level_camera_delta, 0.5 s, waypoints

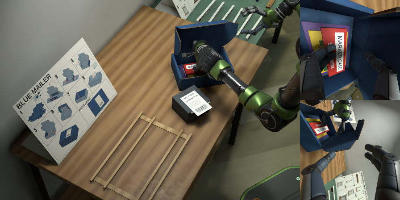R 411 1241 1496, -99 6 -16, -9 -98 17, 72, tips 0 -45 145, 12 44 147, -12 44 147. L 198 1358 1391, -10 86 51, -17 -52 84, 68, tips 0 42 145, 12 -42 147, -12 -42 147. Base. Camera 1444, 0 76 65, 100 0 0

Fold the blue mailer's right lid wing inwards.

R503532543478486494499t500500500i500500500m500499500 L502513497500501499520t500499500i500483500m500479499 B500500500
